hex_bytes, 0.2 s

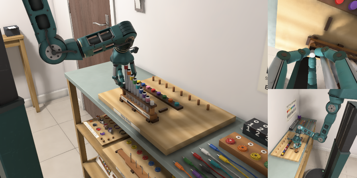R -65 463 1022, 0 100 0, 36 0 -93, 13, tips 0 -15 151, 13 7 151, -13 7 151. Base. Camera 573, -2 44 90, 100 5 0

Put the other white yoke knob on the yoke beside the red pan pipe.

7FF8027CA800800800E9D80080080080C807805800800800800800800
